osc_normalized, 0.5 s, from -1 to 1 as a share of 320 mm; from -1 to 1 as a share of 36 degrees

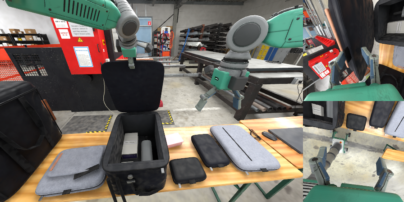R 427 -259 1313, 0 0 -100, 0 -100 0, 116. L 696 45 1429, 74 1 -67, -67 -1 -74, 43. Base. Camera 135 -10 1520, 87 -6 -49, -7 -100 0

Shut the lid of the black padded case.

[0.000, 0.001, 0.000, 0.000, 0.000, 0.000, -1.00, 0.036, -0.013, -0.002, 0.002, 0.004, -0.013, 0.26, -0.038, 0.009, 0.003]
